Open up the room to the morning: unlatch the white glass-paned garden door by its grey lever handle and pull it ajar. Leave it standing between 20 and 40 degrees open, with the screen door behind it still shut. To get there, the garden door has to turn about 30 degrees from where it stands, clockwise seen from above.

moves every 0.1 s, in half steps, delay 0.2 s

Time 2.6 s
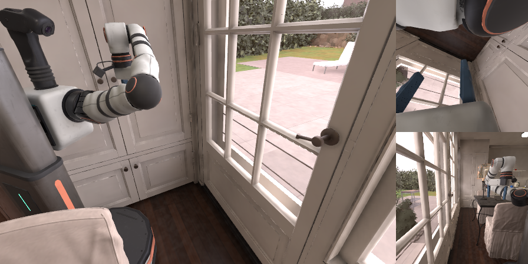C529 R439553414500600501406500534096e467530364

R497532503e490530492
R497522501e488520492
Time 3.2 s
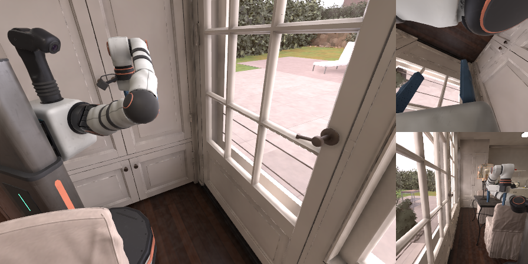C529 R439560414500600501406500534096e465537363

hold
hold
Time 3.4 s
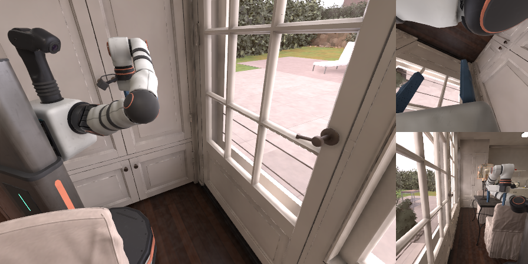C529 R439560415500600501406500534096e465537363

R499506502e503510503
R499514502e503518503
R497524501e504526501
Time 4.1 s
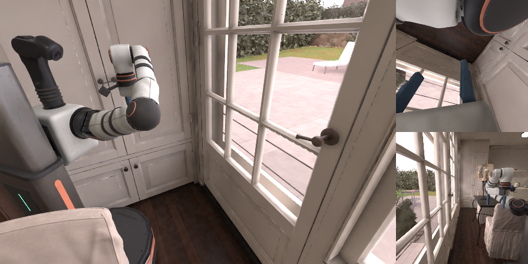C529 R439568415500600501406500534096e465545363

R497550501e513556511
R499542502e505546504
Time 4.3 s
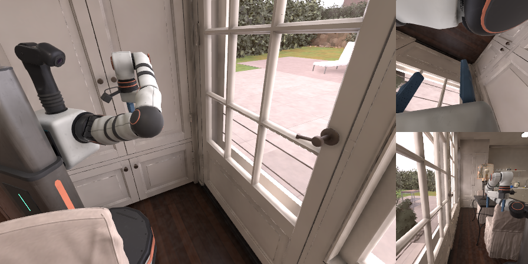C529 R439574415500600501406499534096e467552364

R499538502e500542500
R497540501e502542501
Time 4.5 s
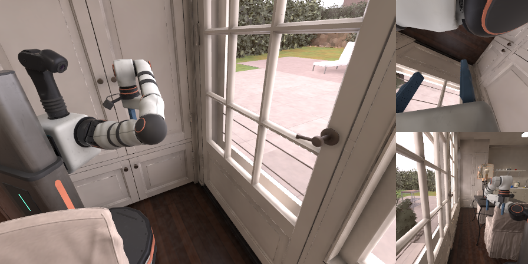C529 R439579415500600501406500534096e467557365

R497542501e503546503
R499542502e505546504
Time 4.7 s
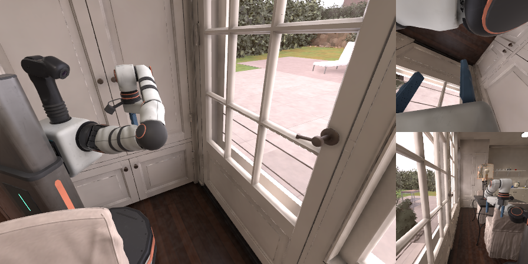C529 R439584415500600501406500534096e467561365

R499540502e500542500
R497540503e498542499
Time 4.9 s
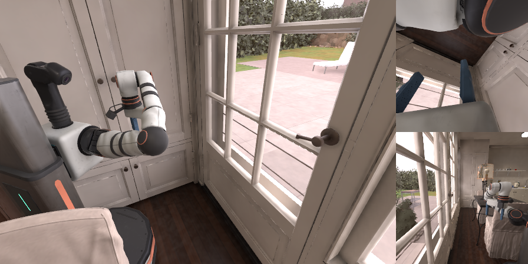C529 R439588414500600501406500534096e467566365

R497542503e503544503
R499540502e501542503
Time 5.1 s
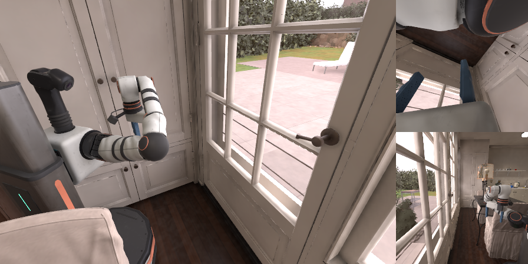C529 R439593415500600501406499534096e467570364

R499542502e505548504
R497540501e502544501
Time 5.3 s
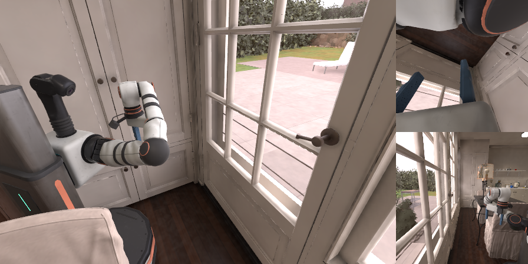C529 R439598415500600501406500534096e467575365

R497540501e503544503
R497538501e502540501
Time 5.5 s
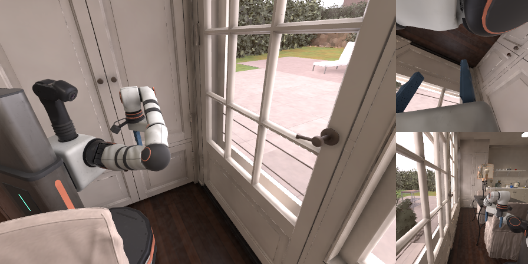C529 R439602415500600501406500534096e467580365

R499538502e502542501
R499540502e501544503
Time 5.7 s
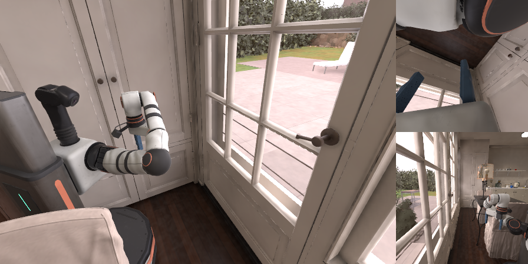C529 R439607415500600501406500534096e467584365

R499540502e502544501
R499540502e502544501
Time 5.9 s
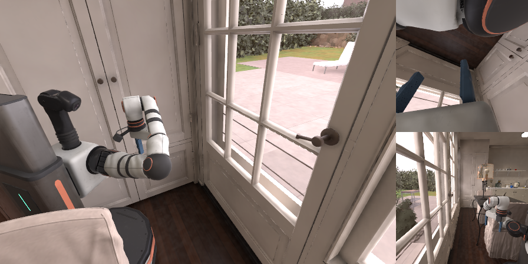C529 R439611415500600501406500534096e467589365

R497540501e500542500
R497536501e493534495
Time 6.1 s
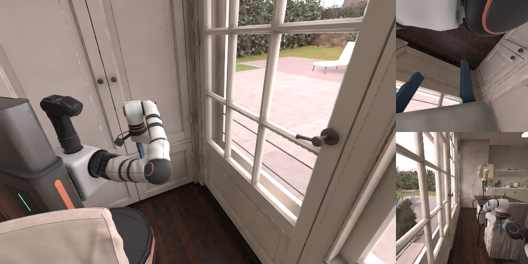C529 R439616415500600501406500534096e467594365

R499526502e487522489
R499516502e492516493
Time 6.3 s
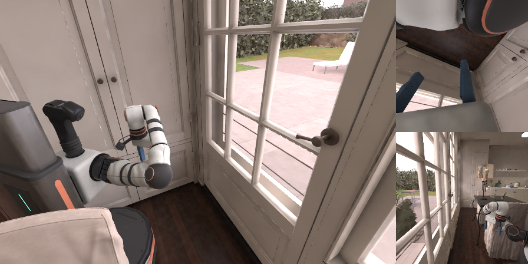C529 R439620415500600501406500534096e466597364

R497508501
hold
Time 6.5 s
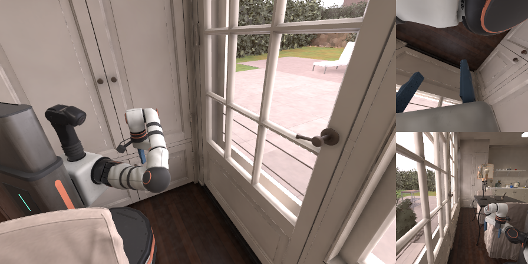C529 R439622415500600501406500534096e464599363

hold
hold
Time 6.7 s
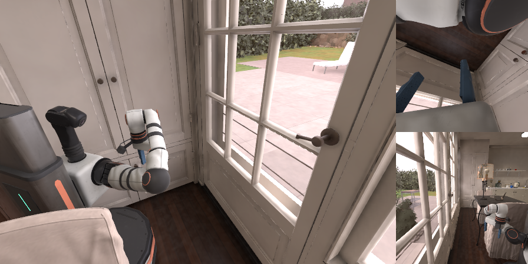C529 R439622415500600501406500534096e465599363

hold
R499498508502500501500
R501490522514504503500
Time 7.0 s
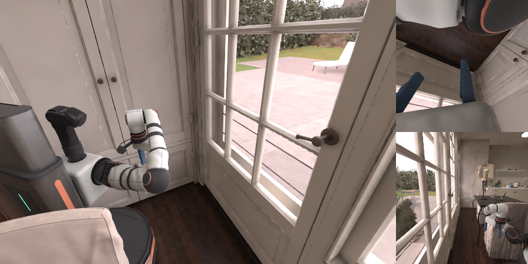C529 R439622415500600501406500534096e465599363

R505478544530508504500
R509462569548512509500
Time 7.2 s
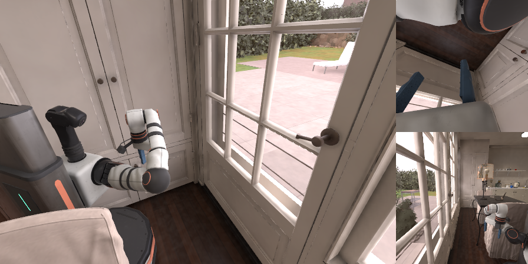C529 R439621417499600505406497535096e465600363

R515434588563518514500
R526400600579522522500
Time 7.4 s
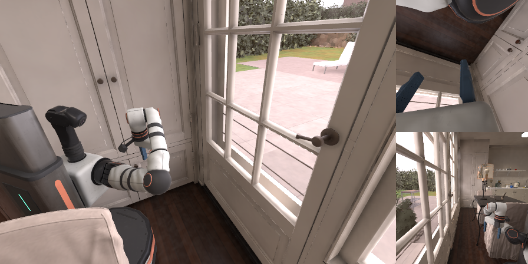C529 R440617424496597522408488538096e466602363

R538360603594524527500
R553316589607524534500
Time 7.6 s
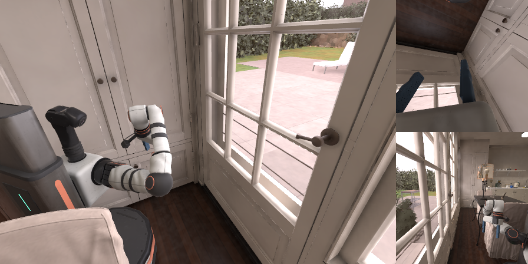C529 R443607434492586550413470539096e468605364

R570272559617524542500
R595240515624524551500
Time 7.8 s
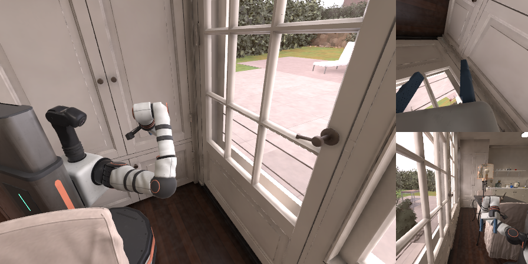C529 R449588444489559580421446529096e471609367

R620226460630520557500
R645232403633516562500
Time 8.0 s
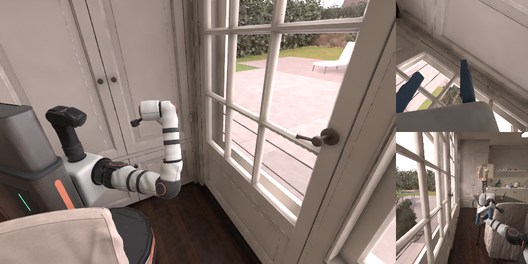C529 R460560446489516598435424505096e473613370

R671262355633512567500e520508569
R690308319631508568500e516496574
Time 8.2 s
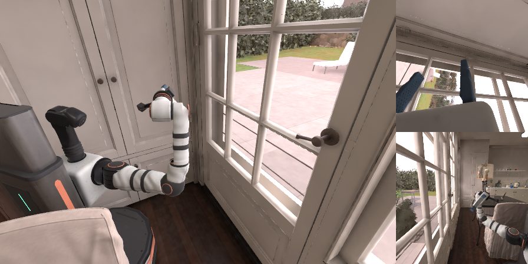C529 R475532436497466594453418469096e476616377

R702364309626502568500e511480572
R700424319620500568500
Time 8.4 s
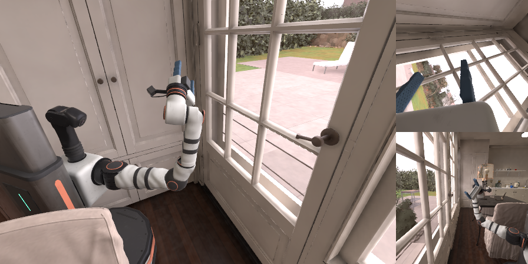C529 R496511416512427568471432433096e478615386

R688476346611498565500
R669514384599498561500
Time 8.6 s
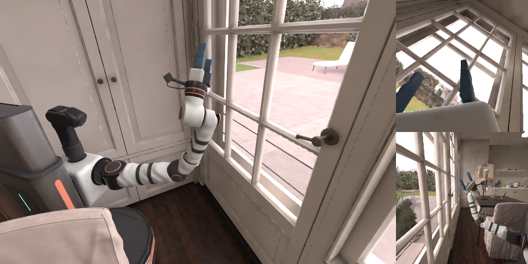C529 R518502396532411531485463408096e479611393

R639536426589498555500
R604542463576498548500
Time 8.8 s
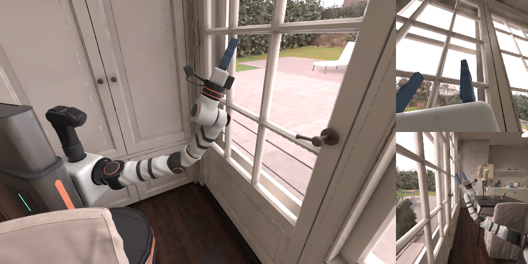C529 R537503382551414499491496400096e478606399

R573538492564500542500
R540528508551500535500
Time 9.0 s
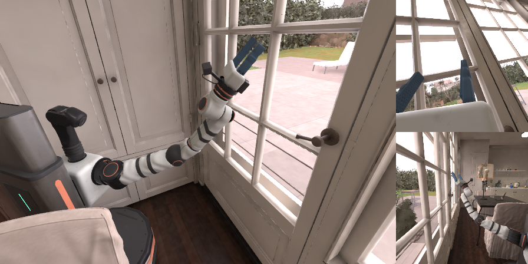C529 R548508378565428476490524403096e475600404

R511516517543502528500
R491506518534502523500
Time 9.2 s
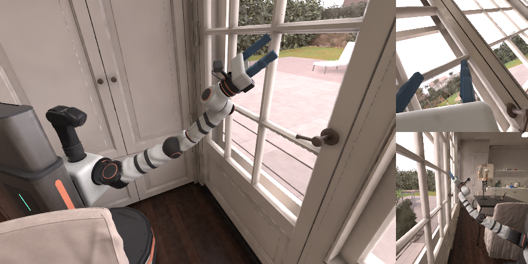C529 R554511378574444463486541410096e472593407

R479498518526502516500
R476496515521504512500
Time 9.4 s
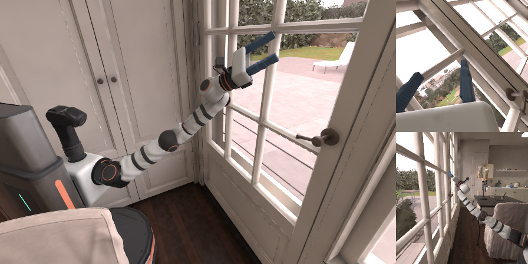C529 R553512380577456455481551416096e468587408

R475494510514504507500
R480494508509502503500
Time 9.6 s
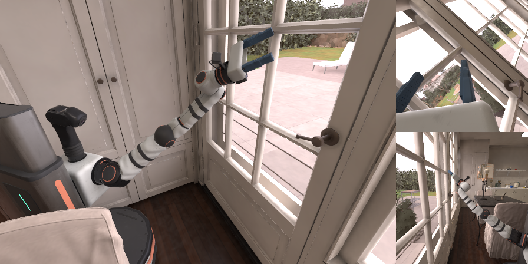C529 R551511382578463450477557421096e465582408

R490498505
R494498500502500501500
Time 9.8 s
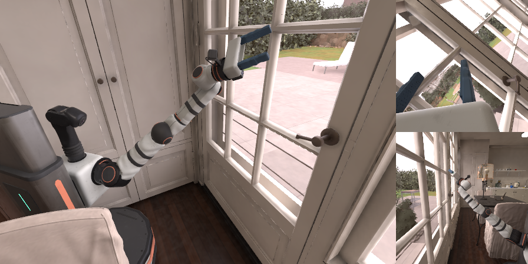C529 R549511383578466448475559424096e464580408

hold
hold
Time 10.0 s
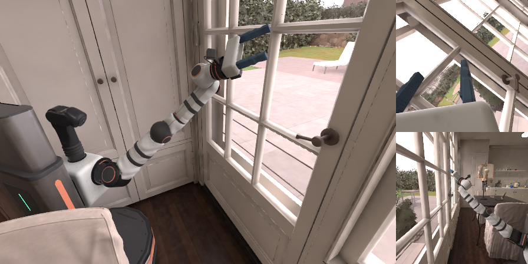C529 R548511383579467448475560424096e463580408

R497500501
R501508498502498501460
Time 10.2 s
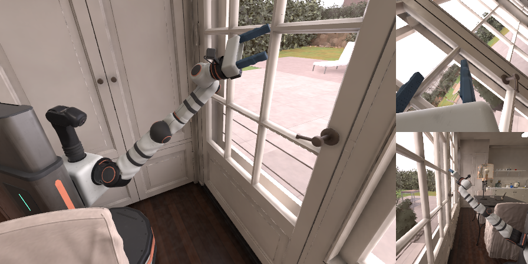C529 R548511383579467448475560424096e463580408

R505524491508496503460
R509540486513492505460
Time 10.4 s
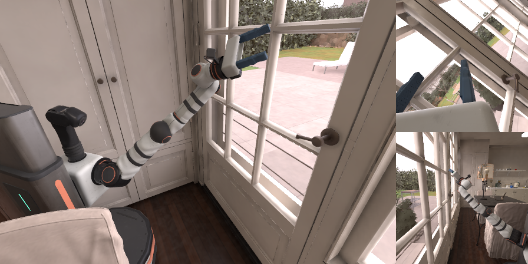C529 R549511382579467448475560424096e464581409

R513556481519488507460
R517566476523486508470
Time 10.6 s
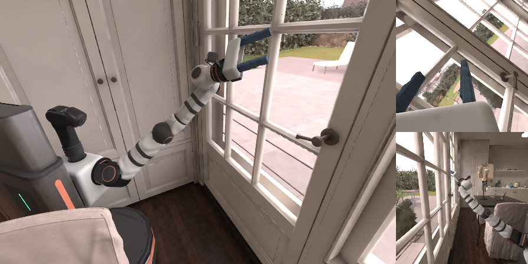C529 R550516381581471449476564427070e466584412

R520576473526486509500
R523580472528484510500
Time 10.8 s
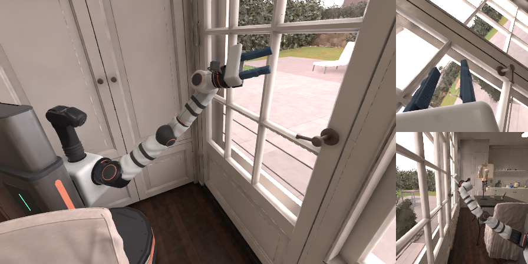C529 R552523378585477452479569431040e468589414

R525580473528484510500
R522580474528484510500
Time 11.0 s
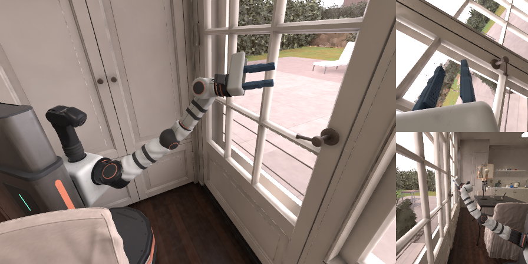C529 R555532375588485455480575437040e471594414

R522580474528482512500
R524578475528482512500
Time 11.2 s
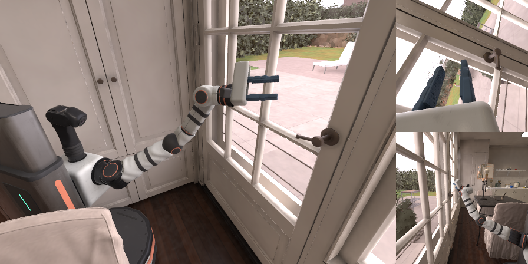C529 R558541372591493459482581444040e474600412

R526578475529482513500
R530574475529482513500
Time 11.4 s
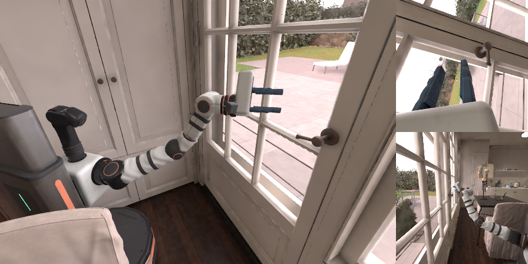C529 R561550369594500466482585451040e476604408

R537570475528484510500
R543560479524484509500
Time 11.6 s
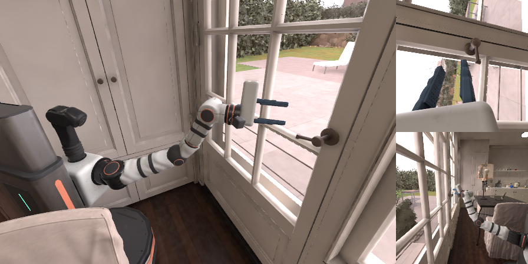C529 R564558366596508473481590460040e478607403

R550542486516486503500
R547522493510488497500
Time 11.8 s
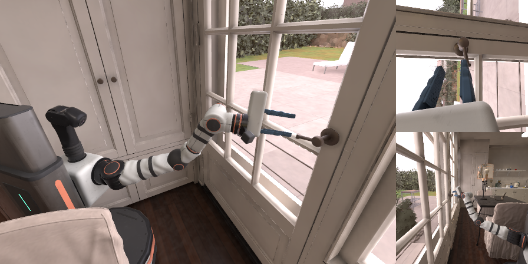C529 R569565363597513479480593468040e478607400

R537508496
R523498500501498496483
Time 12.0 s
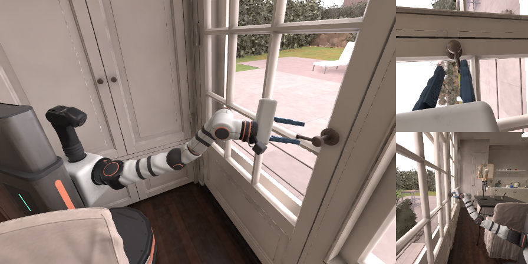C529 R575569362598513484482594471040e477603398

R511486506499500496500
R504482506499500496500
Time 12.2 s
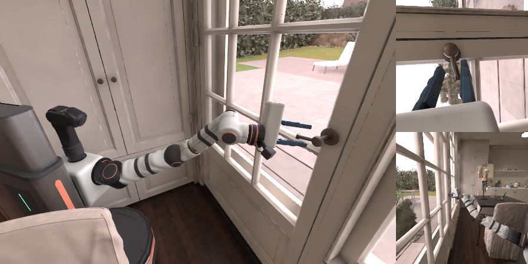C529 R578569362598513486483594471038e475599397

hold
R497492503
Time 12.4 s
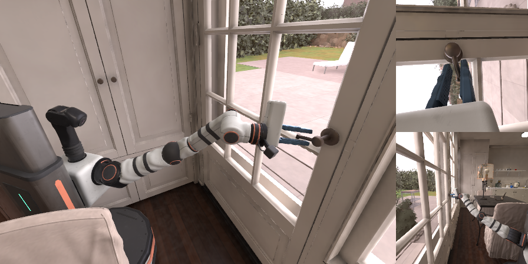C529 R579568362598512486484594471023e474596396

R494492504499502497477
hold
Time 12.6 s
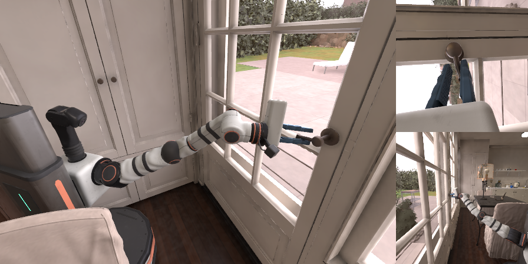C529 R579568362598512486484595471023e474595396

hold
hold
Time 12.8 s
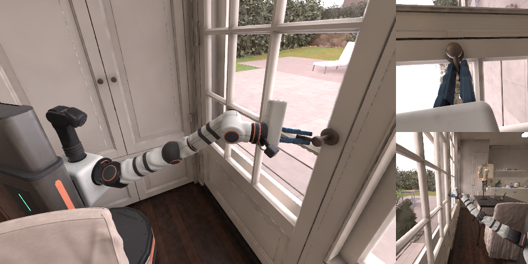C529 R579567362598512485484595471011e474596397

R496494505
hold
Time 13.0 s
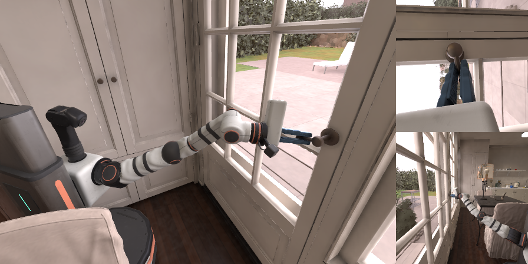C529 R579567362598511485485594470010e474596397

hold
R496496505496500501500
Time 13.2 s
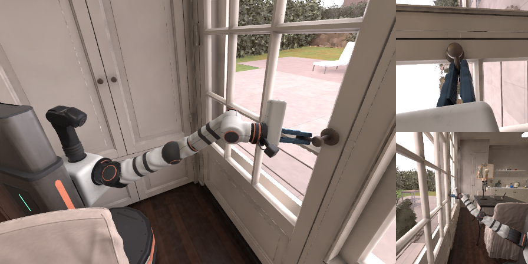C529 R579567362598511485485594470010e474596397

R496498505487500502500
R497502503476500502500
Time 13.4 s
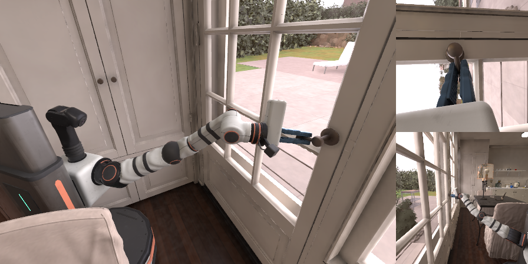C529 R579567362598511485484594469010e474596397

R497504501467502503500
R497504501466502505500
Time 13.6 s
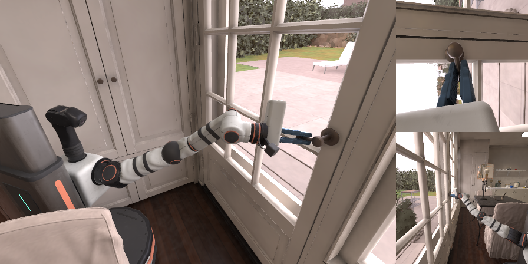C529 R579568362598511484484591462010e475597397

R497504501466502505500
R498504499464502504500
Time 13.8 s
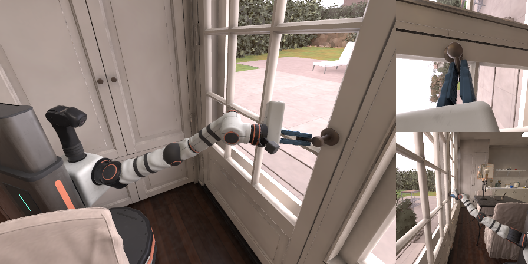C529 R579569361598511482482586452010e475599397

R498504499464502504500
R498504499464502504500
